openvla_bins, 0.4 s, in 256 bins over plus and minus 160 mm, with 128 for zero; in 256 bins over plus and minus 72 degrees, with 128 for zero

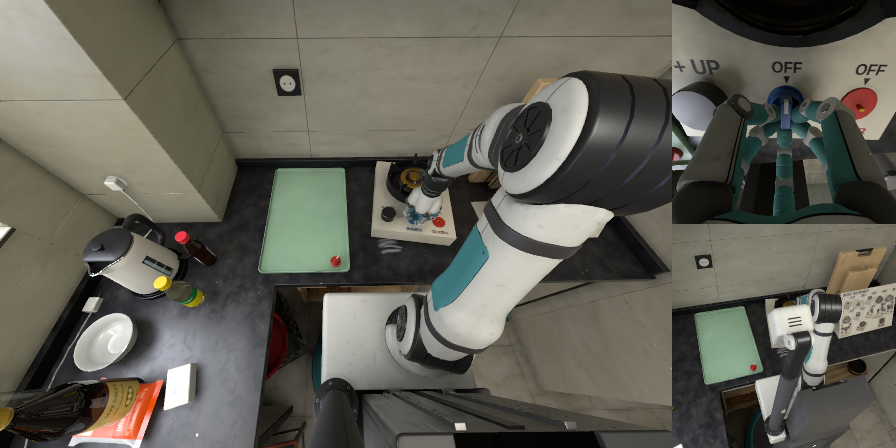R 281 -21 791, 0 53 85, 50 74 -46, 12, tips 0 -18 144, 19 -1 144, 11 9 146, -5 8 144, -9 -7 145. Base. Camera 759, 0 -53 -85

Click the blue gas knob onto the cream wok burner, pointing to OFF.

125 116 111 130 123 119 39 128 121 129 134 125 129 132 134 128 123 134 129 120 126 128 128 128 128
